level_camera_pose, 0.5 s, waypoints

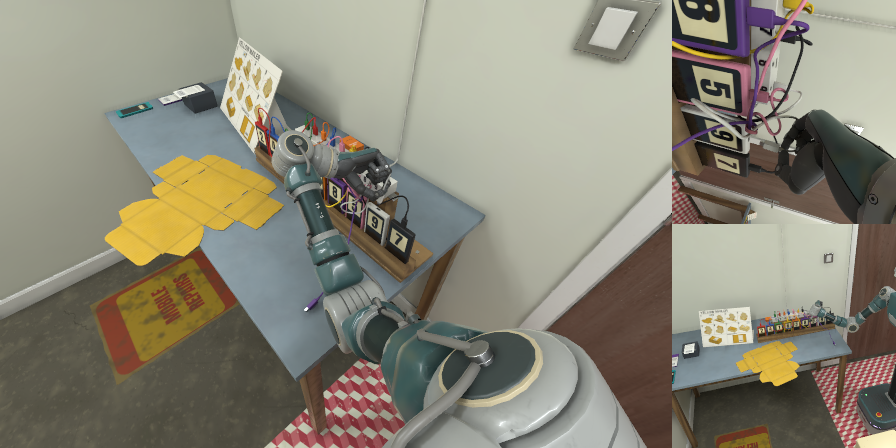R 113 438 508, 74 49 -46, 56 -8 83, 0, tips 17 38 106, 19 52 108, 7 45 63, -10 43 56, -22 42 51. Base. Head -41 46. Camera 1444, 0 72 69, 100 0 0
R528610377574549454556492583000t500500500i500500500m500500500r500500500l500500500 B500500500 E500500

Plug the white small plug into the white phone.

R529613378575546453556492582000t502509495i502491494
